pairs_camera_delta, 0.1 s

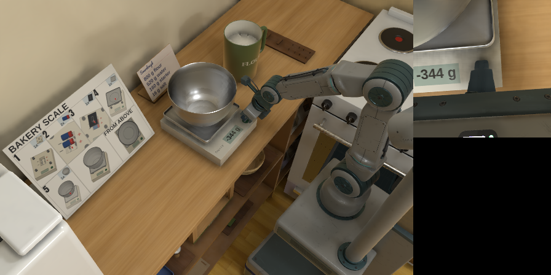R 136 -74 1418, -32 32 89, 61 -64 46, 0. Camera 1182, 0 -58 -82

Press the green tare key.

position x=+3 y=-9 z=-18
